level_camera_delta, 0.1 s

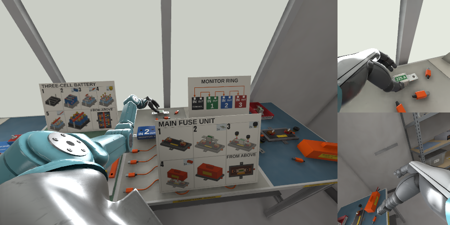R 543 204 37, 36 44 82, 91 1 -40, 96, tips 15 -12 123, 21 106 124, 4 106 125. L -79 511 699, 68 73 7, 10 0 -100, 46, tips 15 -16 124, 21 -77 125, 4 -77 126. Base. Head 44 38. Camera 562, 0 61 79, 100 0 0

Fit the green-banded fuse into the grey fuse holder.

R500500500 L509518499500501500501t500500500i500500500m500500500 B500500500
